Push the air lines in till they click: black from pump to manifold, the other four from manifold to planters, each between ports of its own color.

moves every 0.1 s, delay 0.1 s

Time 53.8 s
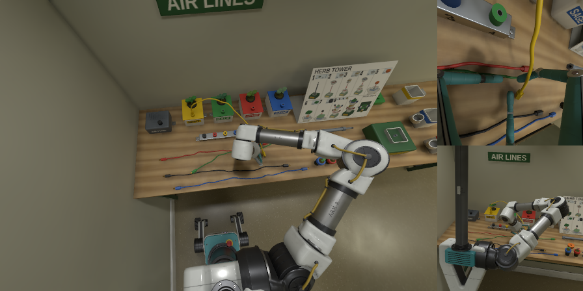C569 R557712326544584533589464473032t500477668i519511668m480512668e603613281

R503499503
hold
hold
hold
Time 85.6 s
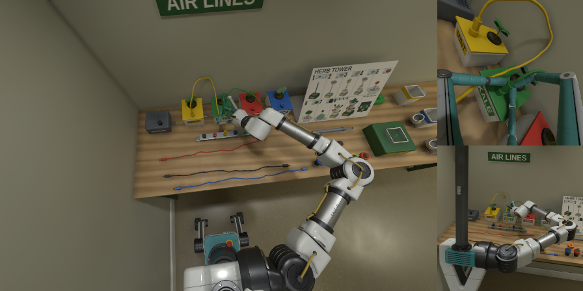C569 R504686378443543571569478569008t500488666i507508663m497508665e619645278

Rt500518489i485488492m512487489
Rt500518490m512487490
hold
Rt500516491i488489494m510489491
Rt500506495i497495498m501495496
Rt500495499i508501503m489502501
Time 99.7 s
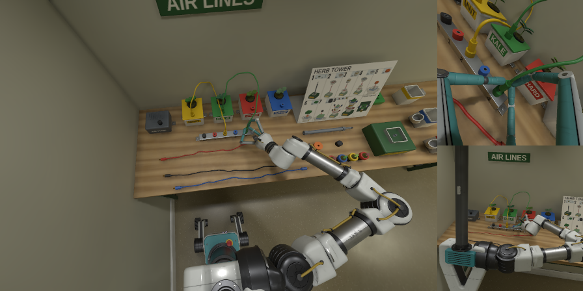C569 R537698356454542578582486556008t500484666i507505664m496505666e642649248

Rt500511494i490493494m509490493
R500501499t500518489i482488488m517486486
R500503500t500522486i479486484m521484482
R500504500m521484482
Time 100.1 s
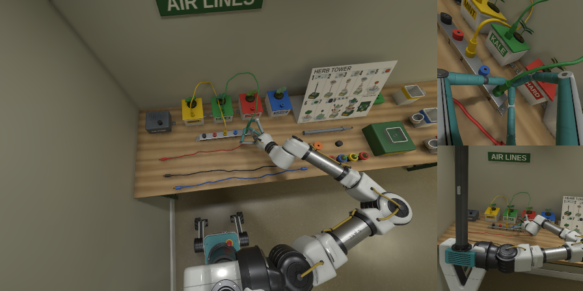C569 R537698356454542578582486556007t500484666i507505664m496505666e642649248

R499505500i478486484
R499506500t500522486m522484481
R500506500
R500505500
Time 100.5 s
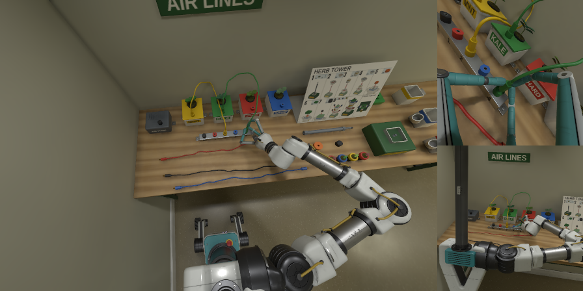C569 R537699356454542578582486556006t500485665i507505664m497506665e642649249

hold
hold
hold
hold
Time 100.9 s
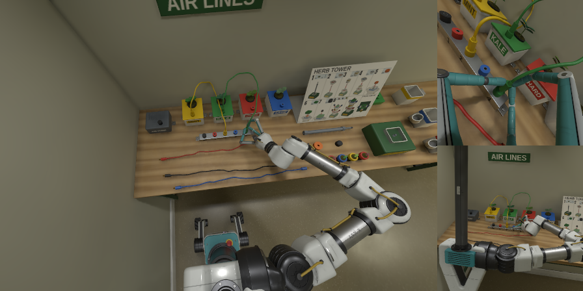C569 R537699357454542578582487556006t500486664i507505664m497506665e642649249

hold
R501505499
hold
R501507498
R501508498
R501510499
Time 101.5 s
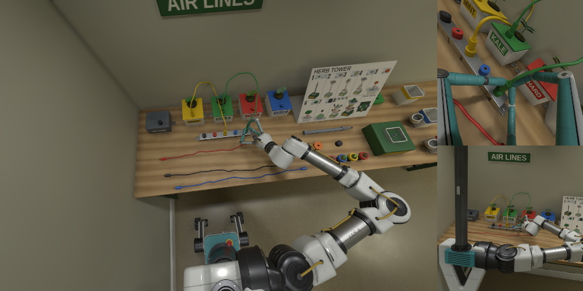C569 R538700357454542578582487556007t500486664i507505664m498506665e642649249

R502511499
R502512499
R503513499
R503510500
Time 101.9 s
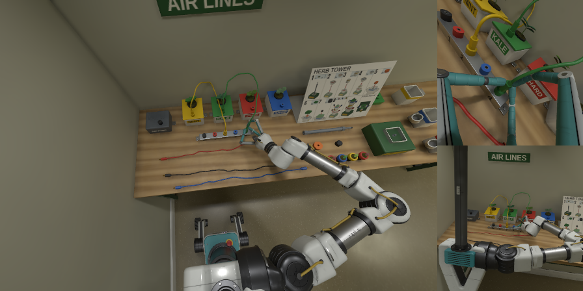C569 R538700357454542578582486556007t500486664i507505664m498506665e642650250

R503511500
hold
hold
hold
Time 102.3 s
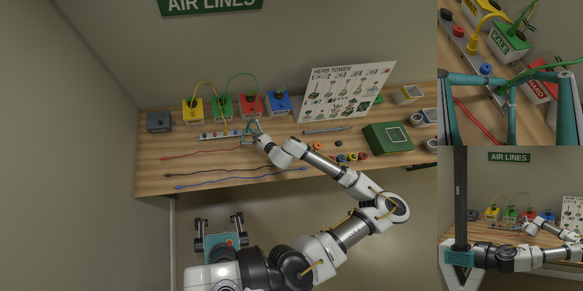C569 R538701357453542578582486556007t500486664i508504664m499506665e642650250

R503509500
R502507500
R501504500
R500501499
R499499499
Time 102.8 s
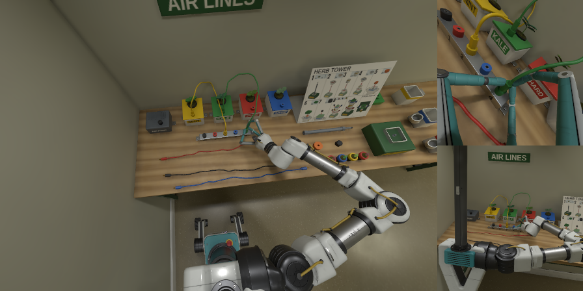C569 R538701357454543578582487556007t500486664i508504664m499506665e642650250

R499498499
R499498499
hold
R499498499
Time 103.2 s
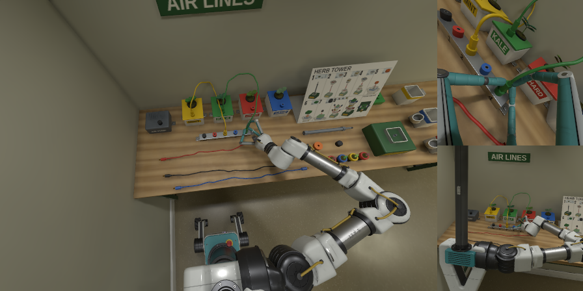C569 R537700356454543578582487556006t500486664i507504664m498506665e642650249

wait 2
Rt500518490i482489488m517486486
Rt500512494i488493493m511490492
Rt500504498i495497498m505496498
Rt500500499i500499500m501500500
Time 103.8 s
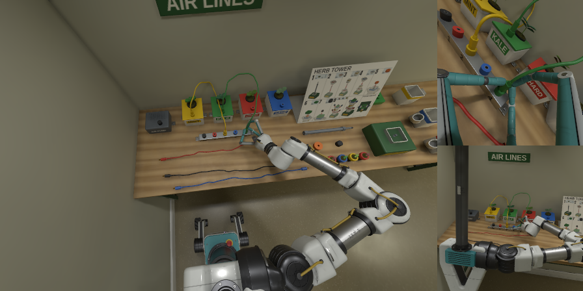C569 R537700356454542578582486556007t500485665i507504664m497506665e642650248

Rt500499499i501500500m500500499
Rt500499499i502500499m499500499
Rt500499500i502501500m499500500
Rt500495500i507504500m494502500
Rt500490502i511506502m484506501
Rt500492502i509505502m483506501
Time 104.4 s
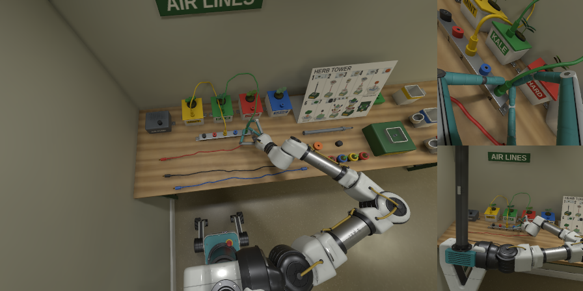C569 R537700356454542578582486556014t500481665i510506665m494508666e641650248

Rt500498502m491503501
R499499498t500503501m499499501
R500497496t500504501i500500501
R502495494i500500501
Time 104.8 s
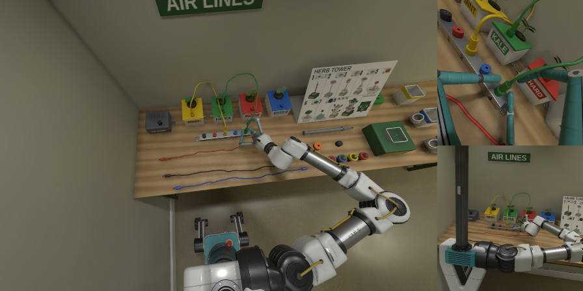C569 R537700356454542578582486556034t500475667i519511667m480512667e641650248

R506491489498500499500
R510488485496501497500
R515486481491502494500
R518486479486504491500
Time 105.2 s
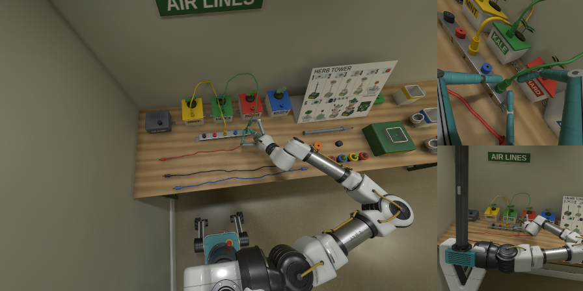C569 R538699354454543578582486556032t500477668i519511668m481511668e643649245

R521488479480505487500
R523491480475506484500e494482511
R525494482471506482500
R527496485469507481500
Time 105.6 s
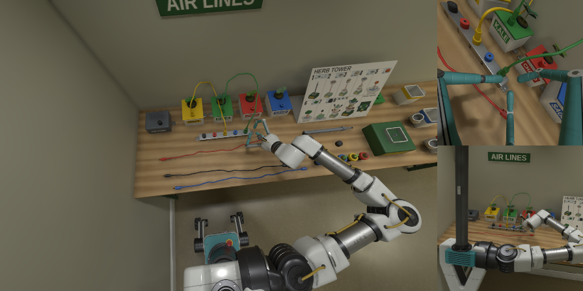C569 R546696347464560571583487554032t500477668i519511668m481511668e643645244

R527499487469507481500
R526502489469508481500
R524506490470508481500
R522510492472507482500
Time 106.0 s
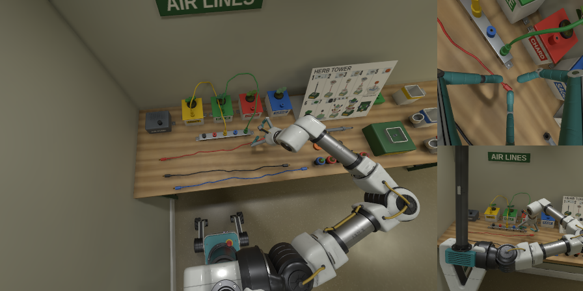C569 R557698340486589544585488552032t500477668i519511668m481511668e637638254

R518512494476506484500
R514513495481505487500
R509512496487504491500
R505509497492502495500
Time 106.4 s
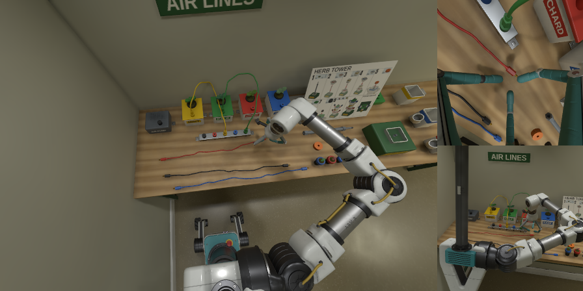C569 R565702337504598519586487549032t500477668i519511668m481511668e629634266

R502505498
R500502499
R499500500500500499500
hold
